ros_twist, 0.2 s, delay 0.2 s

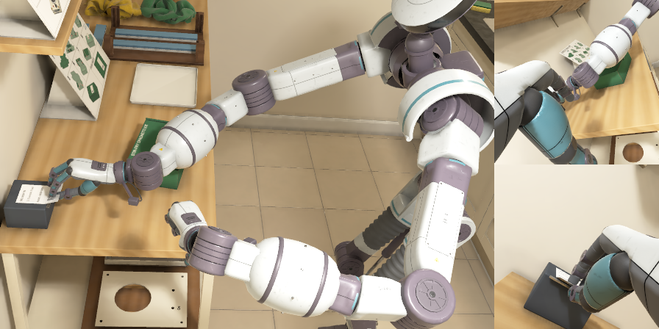R 1038 122 89, 71 -1 -70, 70 0 71, 0, tips 22 49 152, 29 68 154, 6 69 154. L 704 389 201, 17 -39 -91, -38 83 -42, 68, tips 21 2 153, 22 -118 154, 9 -54 93. Base. Camera 729 1442 1246, -12 -78 -61, -99 6 11

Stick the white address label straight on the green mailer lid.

right_twist: {linear: {x: -0.010, y: -0.002, z: 0.065}, angular: {x: 0.00, y: 0.00, z: 0.00}}
right_gripper: {position: 0.000}
right_thumb: {thumb_x: 0.000, thumb_y: 0.000, thumb_z: 0.000}
right_index: {index_x: 0.000, index_y: 0.000, index_z: 0.000}
right_middle: {middle_x: 0.000, middle_y: 0.000, middle_z: 0.000}
left_twist: {linear: {x: 0.000, y: 0.000, z: 0.000}, angular: {x: 0.00, y: 0.00, z: 0.00}}
left_gripper: {position: 0.068}
left_thumb: {thumb_x: 0.000, thumb_y: 0.000, thumb_z: 0.000}
left_index: {index_x: 0.000, index_y: 0.000, index_z: 0.000}
left_middle: {middle_x: 0.000, middle_y: 0.000, middle_z: 0.000}
cmd_vel: {linear: {x: 0.000, y: 0.000}, angular: {z: 0.00}}
